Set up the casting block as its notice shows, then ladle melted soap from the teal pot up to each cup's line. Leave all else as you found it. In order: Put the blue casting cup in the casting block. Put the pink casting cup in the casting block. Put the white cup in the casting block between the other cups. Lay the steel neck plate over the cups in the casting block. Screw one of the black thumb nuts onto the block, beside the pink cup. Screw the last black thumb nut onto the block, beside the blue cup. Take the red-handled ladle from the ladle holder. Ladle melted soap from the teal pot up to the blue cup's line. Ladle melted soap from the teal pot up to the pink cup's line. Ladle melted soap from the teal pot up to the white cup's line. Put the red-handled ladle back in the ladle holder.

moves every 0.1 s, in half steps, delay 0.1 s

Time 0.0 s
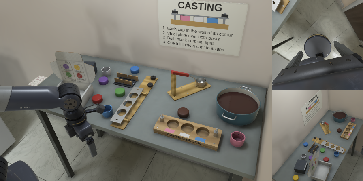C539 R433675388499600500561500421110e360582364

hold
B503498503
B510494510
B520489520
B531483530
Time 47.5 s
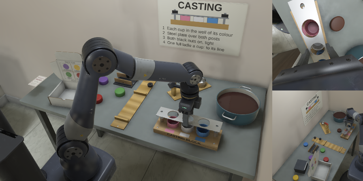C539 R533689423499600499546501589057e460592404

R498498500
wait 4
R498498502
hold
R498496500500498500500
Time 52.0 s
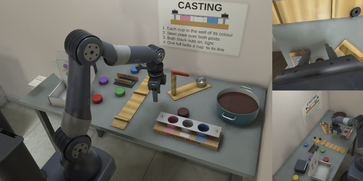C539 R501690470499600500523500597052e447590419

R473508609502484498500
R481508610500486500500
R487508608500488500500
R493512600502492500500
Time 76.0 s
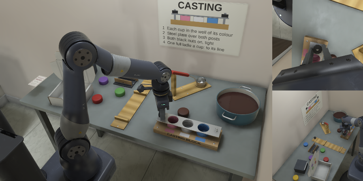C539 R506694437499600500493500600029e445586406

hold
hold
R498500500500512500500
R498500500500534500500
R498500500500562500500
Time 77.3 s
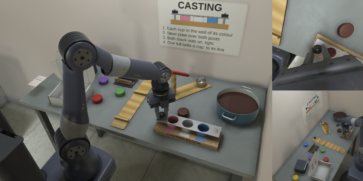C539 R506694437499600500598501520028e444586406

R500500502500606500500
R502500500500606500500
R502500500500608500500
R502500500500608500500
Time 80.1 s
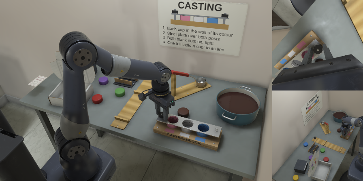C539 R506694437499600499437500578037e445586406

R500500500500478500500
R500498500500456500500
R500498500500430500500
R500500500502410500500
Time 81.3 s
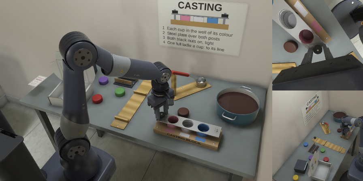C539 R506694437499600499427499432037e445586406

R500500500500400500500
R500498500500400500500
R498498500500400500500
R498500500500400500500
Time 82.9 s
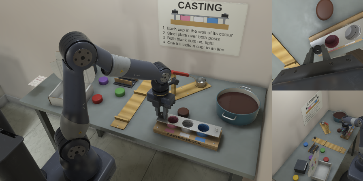C539 R506694437499600500582500442027e444586406

R500500500500526500500
R500500500500550500500
R500500500500576500500
R500500500500596500500
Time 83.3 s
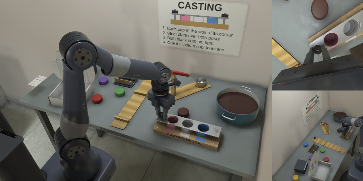C539 R506694437499600500569500428027e445586406

R500500500500604500500
R500500500500606500500
R500500500500606500500
R500500500500606500500
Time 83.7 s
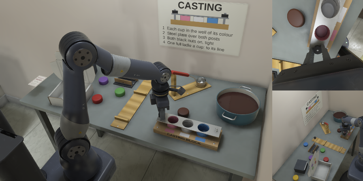C539 R506694437499600499501499400027e445586406

R500500500500604500500
R500500500500604500500
R500500500500592500500
R500500500500576500500
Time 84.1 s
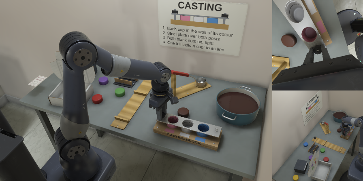C539 R506694437499600499430499428027e445586406

R500500500500562500500
R500500500500552500500
R500500500500542500500
R500500500500536500500
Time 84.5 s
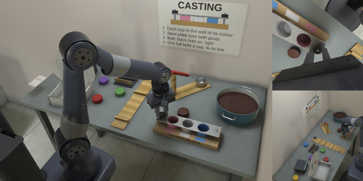C539 R506694437499600499405499469027e445586406

R500500500500532500500
R500500500500530500500
R500500500500530500500
R500500500500532500500
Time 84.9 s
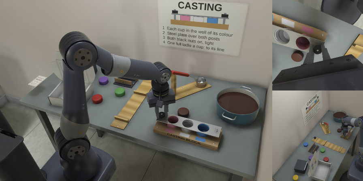C539 R506694437499600499401499485027e445586406

R500500500500530500500
R500500500500528500500
R500500500500528500500
R500500500500526500500
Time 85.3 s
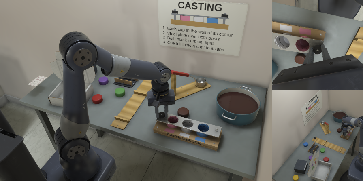C539 R506694437499600499400499501027e445586406

R500500498500520500500
hold
hold
R500500498500510500521
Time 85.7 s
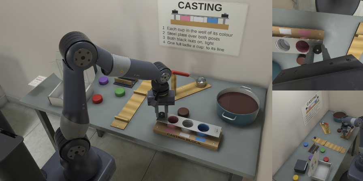C539 R506694437499600500400499509027e445586406

hold
hold
hold
hold
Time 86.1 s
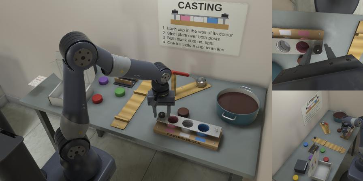C539 R506694437499600500401499512048e445586406

hold
hold
hold
R500480502500498500500
R499462506500496500500
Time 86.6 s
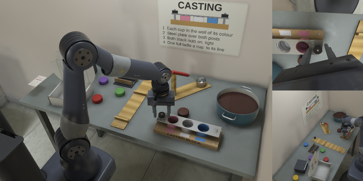C539 R506694437499600499401499513048e445586406

R497458526500484500500
R496464552500470500504
R495476578500450500500
R494488593500432500500
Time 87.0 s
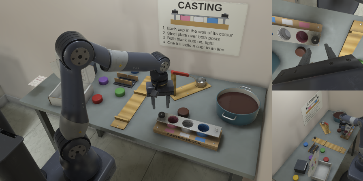C539 R506685447499600499401499490052e443586408

R494496597500418500500
R493500590500412500500
R494502584502412500500
R495502578502414500500
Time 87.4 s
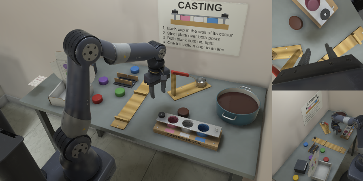C539 R504685468500600499426499432052e447589418

R496500575502414498500
R494500572500412498500
R494500572500412500500
R497502571500412500500
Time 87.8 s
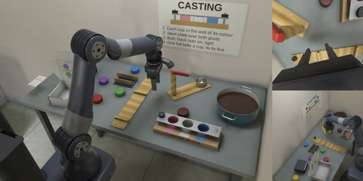C539 R503685484500600499483499401052e450594427

R496502575502412500500
R494502574502412500500
R495502578500412498500
R494504584500412498500
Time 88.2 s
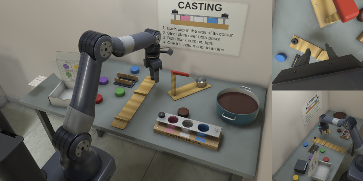C539 R503686498500600500540500408052e452598434

R492512592500416500500
R495520591500424500500
R495530577502440500500
R496534554502460500500
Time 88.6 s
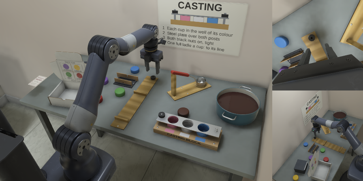C539 R501691520500600500587500451052e456612450

R496530530500478500500
R499522514500490498500
R502512502502496498500
R500508500502498500500
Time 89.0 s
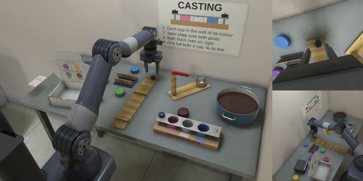C539 R501696524500600500592500461052e457617454

hold
hold
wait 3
R501498496
hold
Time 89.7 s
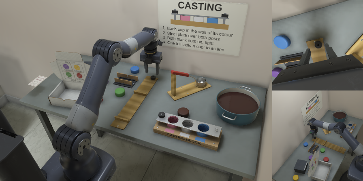C539 R501697525500600500592500461052e457617454

R499498496
hold
hold
R502512498
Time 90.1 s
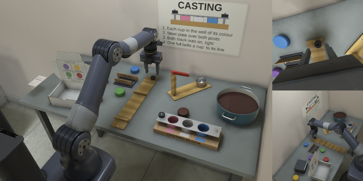C539 R501697524500600500592500461052e457616454

R502526498
R502534498
R502532500
R500524498
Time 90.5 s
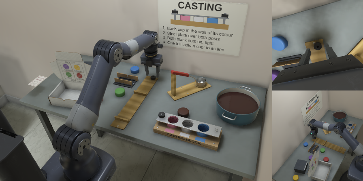C539 R501702524500600500592500461052e458618455

R500516498
R500508498
R500506500
hold
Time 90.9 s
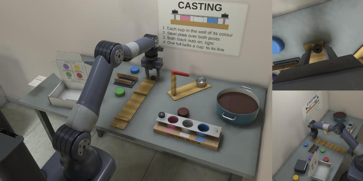C539 R502706524500600500592500461052e459619456

R498498498
hold
hold
R500498500500500500466
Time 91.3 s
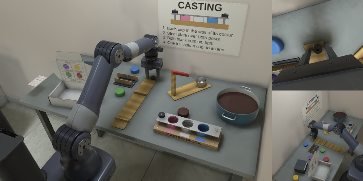C539 R501706524500600500592500461052e458619456

hold
hold
hold
hold
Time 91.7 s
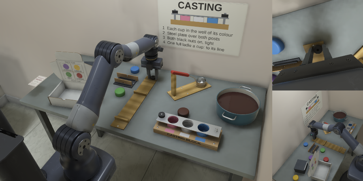C539 R501706524500600500592500461029e458620456

hold
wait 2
R500480492500498500500
R498462481500494500500
R493454454500490500500
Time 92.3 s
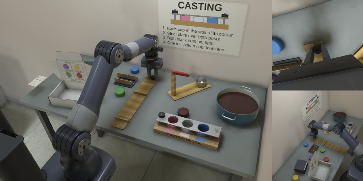C539 R501704523500600500593500463027e458617454

R488456426500484500500
R488462404500476500500
R492474395500470500500
R496484393498466500500
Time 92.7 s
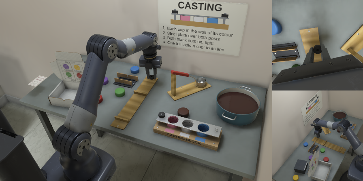C539 R499696510500600501596500474027e454606444

R501488390498462500500
R507490389498456500500
R513492392500454500500
R520492394500452500500
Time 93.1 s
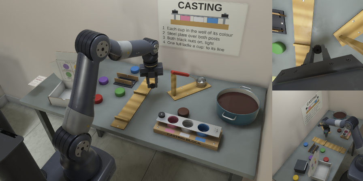C539 R500693486500600501600500502027e450595429

R526492395498450500500
R534492399498446500500
R540492400498446498500
R547492403498446498500
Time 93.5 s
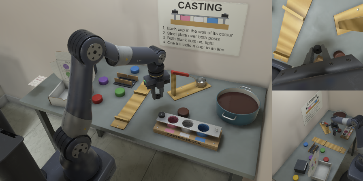C539 R505691464499600501592500540027e448590417

R553490406498446500500
R562492410498448500500
R567492415498448500500
R573492418498450500500
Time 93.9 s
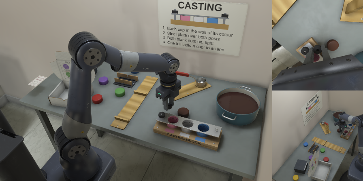C539 R518690441499600501566500575027e453590408

R576492425498454500500
R581492430498458498500
R586490433500460498500
R587492437500464500500
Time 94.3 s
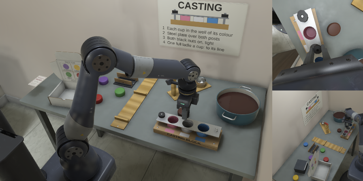C539 R536688425499600500537500593027e463594404

R588494444498470500500
R580496454498478498500
R568500462500484498500
R548506475500490500500
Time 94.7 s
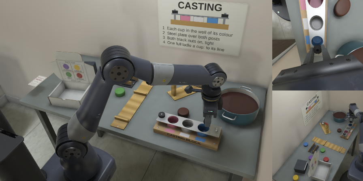C539 R554687413499600500517500599027e476602401

R527508487
R511508496498498498500
R502506498
hold
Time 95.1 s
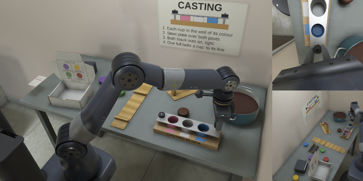C539 R560689410499600500514501599027e479605401

hold
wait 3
R498498502
hold
hold
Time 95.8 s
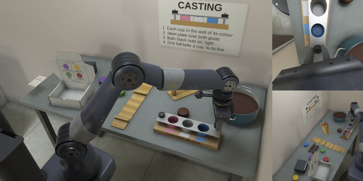C539 R560689411499600499514501599027e479605401

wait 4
R496502499502500500500
R494506499
R494508499
R496510499
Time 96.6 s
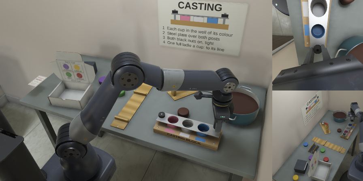C539 R559690410499600500514500599027e479605401

R498508500
R500506500
hold
hold
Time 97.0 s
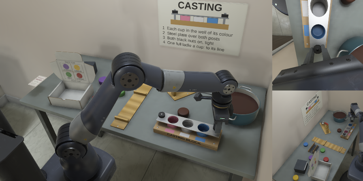C539 R559692410499600500514500599027e480605401

hold
R498502500
R498506500
R498508500
R498506500500504500500
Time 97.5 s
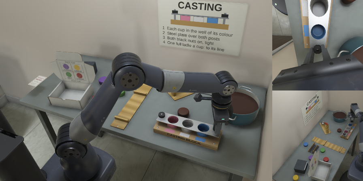C539 R559693410499600500514500599027e480605401

R500502500500524500500
R500502500500548500500
R500502500500576500500
R500504500498600500500
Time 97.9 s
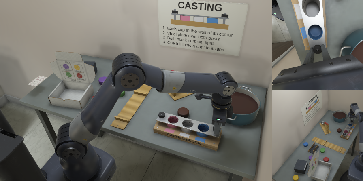C539 R559693410499600500538500593027e480605401

R500504500498608500500
R500504500500610502500
R500504500500612502500
R500504500498610502500
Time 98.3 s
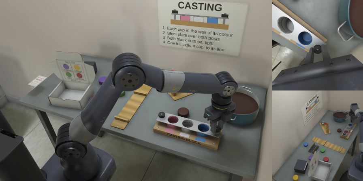C539 R559693410499600500593501537027e480605401

R500504500498612502500
R500504500500610502500
R500504500500610502500
R500504500500612502500
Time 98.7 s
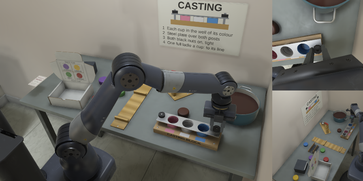C539 R559693410499600500585501448027e480605401

R500504500500612502500
R500504500500614502500
R500504500500612502500
R500504500500612502500
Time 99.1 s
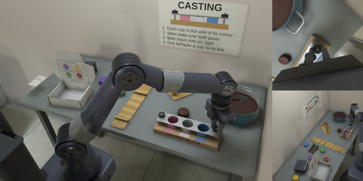C539 R559693410499600500529500404027e480605401

R500504500500610502500
R500504500500610500500
R500504500500614500500
R500504500500612500500
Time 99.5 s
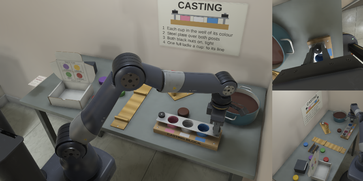C539 R559694410499600500449499414027e480605401

R500504500500612500500
R500504500500612500500
R500504500500612500500
R500504500500610500500
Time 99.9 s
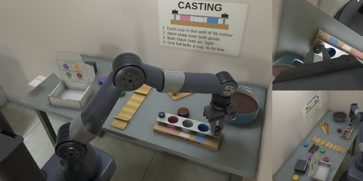C539 R559694410499600500401499489027e480606401

R500504500500612500500
R500504500500612500500
R500504500500614500500
R500504500500610500500
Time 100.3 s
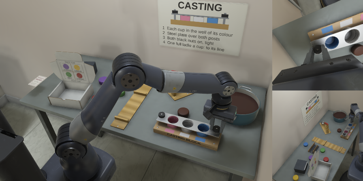C539 R559694410499600500425499566027e480605401

R500504500500588500500
R500504500500564500500
R500504500500536502500
hold
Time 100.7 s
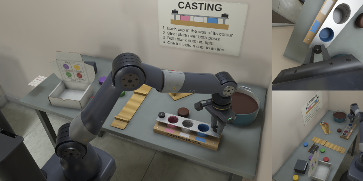C539 R559694410499600500465499594027e480606401

R500504500500502500500
hold
hold
R500504500500500500510
hold
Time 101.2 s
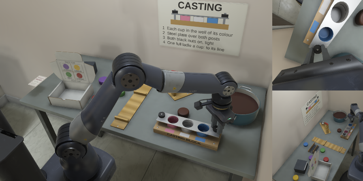C539 R559694410499600500466500594027e480606401

hold
R498498500
R498498500500496500500
R498498500500478500500
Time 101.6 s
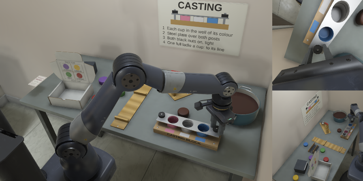C539 R559694410499600500466500594037e480606401

R498498500500454500500
R498498502500424500500
R498498502500404500500
R498500500500394500500
